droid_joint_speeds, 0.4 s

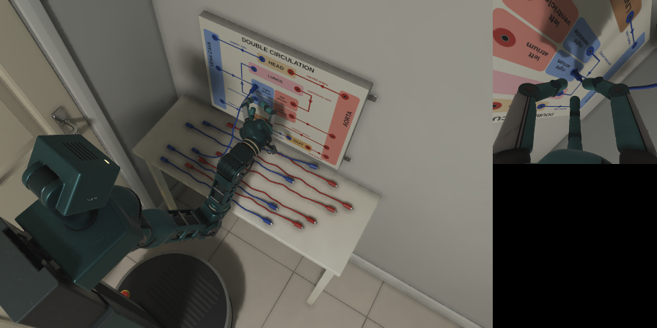R joints 13 29 131 13 -71 -105, 615 23 310, 76 63 -12, -65 75 -13, 29, tips 0 -22 152, 20 11 152, -20 11 152. Torso joints 460. Base. Camera 30 -455 1262, 37 33 -87, 64 -76 -2

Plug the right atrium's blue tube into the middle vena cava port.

[0.45, -0.06, 0.25, 0.68, -0.57, 0.64, 0.72, 0.000, -0.018, -0.001, 0.015, 0.008, 0.000, -0.015, 0.008, 0.000, 0.000, 0.000, 0.000, 0.000]
